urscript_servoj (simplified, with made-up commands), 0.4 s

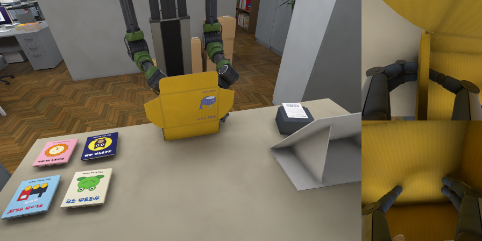R joints -17 8 82 39 -81 101, 489 -30 19, 0 -1 -100, 4 -100 1, 80, tips 0 -49 146, 12 48 146, -12 48 147. L joints -1 -2 88 48 -65 69, 551 133 17, 47 -5 -88, 0 -100 6, 10, tips 0 14 127, 12 -13 128, -12 -13 128. Torso joints 685. Base. Camera 1246 -61 595, -80 4 -61, 11 99 -8
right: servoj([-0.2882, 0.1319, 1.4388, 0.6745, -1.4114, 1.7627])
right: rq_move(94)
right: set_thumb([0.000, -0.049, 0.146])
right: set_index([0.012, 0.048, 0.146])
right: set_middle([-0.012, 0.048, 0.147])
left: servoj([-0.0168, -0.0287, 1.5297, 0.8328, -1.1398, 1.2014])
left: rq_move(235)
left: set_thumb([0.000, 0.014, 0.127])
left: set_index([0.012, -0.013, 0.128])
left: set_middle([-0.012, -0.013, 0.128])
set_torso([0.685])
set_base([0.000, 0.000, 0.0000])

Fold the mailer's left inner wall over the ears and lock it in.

right: servoj([-0.2963, 0.1328, 1.4100, 0.6547, -1.3865, 1.7600])
right: rq_move(99)
right: set_thumb([0.000, -0.047, 0.146])
right: set_index([0.012, 0.047, 0.146])
right: set_middle([-0.012, 0.046, 0.147])
left: servoj([0.0032, -0.0225, 1.5260, 0.8667, -1.1715, 1.1751])
left: rq_move(255)
left: set_thumb([0.000, 0.001, 0.121])
left: set_index([0.012, -0.004, 0.126])
left: set_middle([-0.012, -0.005, 0.126])
set_base([0.000, 0.000, -0.0004])
